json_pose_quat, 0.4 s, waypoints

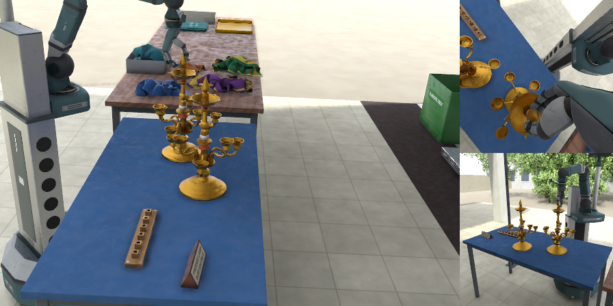R 380 -406 404, 49 -35 -80, -65 46 -60, 26, tips 16 29 124, 21 68 125, 4 71 125. Base. Camera -850 -1948 931, 63 65 -42, 73 -68 4
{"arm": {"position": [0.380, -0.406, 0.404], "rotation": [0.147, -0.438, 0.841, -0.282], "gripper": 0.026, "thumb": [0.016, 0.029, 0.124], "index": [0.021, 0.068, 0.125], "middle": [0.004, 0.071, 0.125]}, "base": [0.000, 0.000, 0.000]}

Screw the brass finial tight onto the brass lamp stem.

{"arm": {"position": [0.381, -0.405, 0.404], "rotation": [0.135, -0.401, 0.859, -0.288], "gripper": 0.035, "thumb": [0.015, 0.021, 0.124], "index": [0.021, 0.073, 0.125], "middle": [0.004, 0.073, 0.125]}}
